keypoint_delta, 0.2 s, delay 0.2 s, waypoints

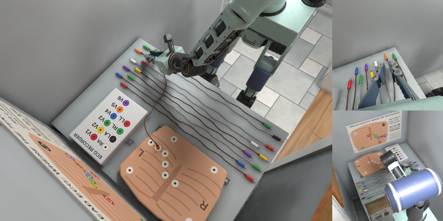R -104 775 575, -56 58 59, 73 0 69, 18. Base. Camera 828, -5 92 39, 100 5 0

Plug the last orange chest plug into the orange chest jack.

R468518544493501489490501493 B499500500
